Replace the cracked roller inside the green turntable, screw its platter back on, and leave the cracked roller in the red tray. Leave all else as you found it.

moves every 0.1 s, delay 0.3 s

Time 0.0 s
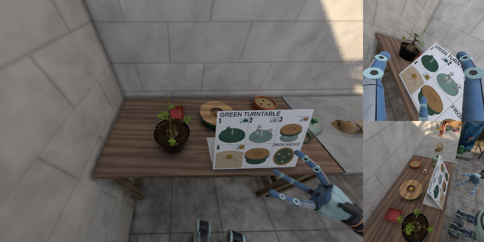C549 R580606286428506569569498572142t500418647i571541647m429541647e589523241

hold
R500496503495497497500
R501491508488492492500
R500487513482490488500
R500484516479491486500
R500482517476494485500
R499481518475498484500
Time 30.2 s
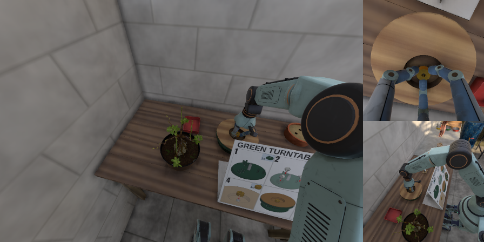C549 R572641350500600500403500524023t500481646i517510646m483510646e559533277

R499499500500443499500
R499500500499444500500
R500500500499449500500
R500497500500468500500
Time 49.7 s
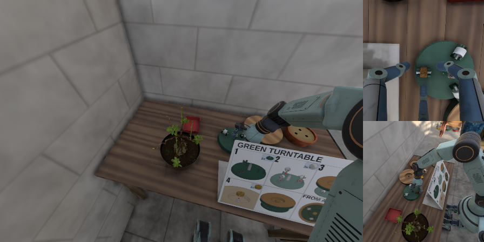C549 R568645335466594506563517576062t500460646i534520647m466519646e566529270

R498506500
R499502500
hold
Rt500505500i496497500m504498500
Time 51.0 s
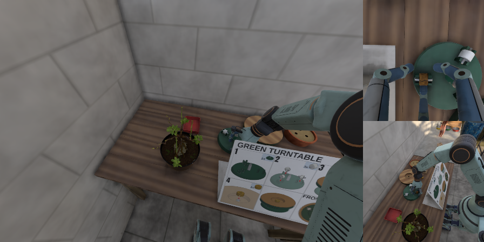C549 R566649336466594507563517576046t500470646i527515646m471517647e566531272

Rt500504500i496498500
Rt500504500i496498500
Rt500504500i496497500
Rt500504500i496497500
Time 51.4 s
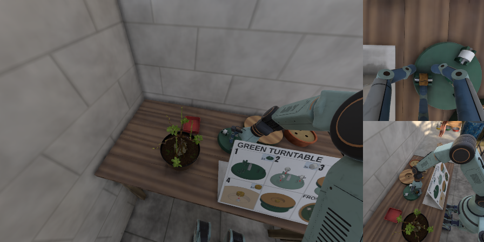C549 R566649336466594507563517576041t500474646i523513646m470517646e566531272

Rt500504500i496497500
Rt500504500i496498500
Rt500504500i496498500
Rt500504500i496498500
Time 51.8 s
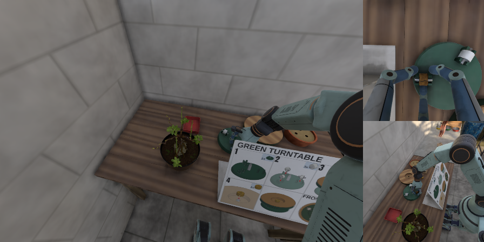C549 R566649336466594507563517576034t500480646i518510647m470517646e566531272

Rt500504500i496498500
Rt500504500i495497500
Rt500504500i495497500
Rt500504500i495497500
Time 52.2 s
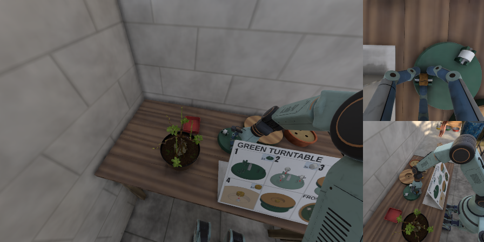C549 R566649336466594507563517576027t500485646i513508647m470517646e566531272

Rt500504500i495497499
Rt500505500i499500499
Rt500501500i497499499m502499500
Rt500503497i494497496m507496498
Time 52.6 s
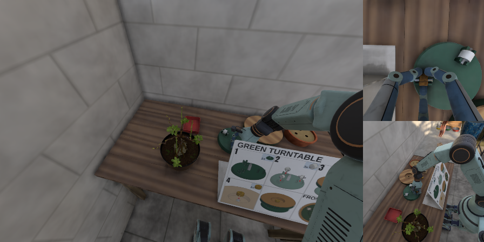C549 R566649336466594507563517576021t500489646i509505647m470517646e566531272

Rt500506496i489494494m511494497
hold
hold
hold
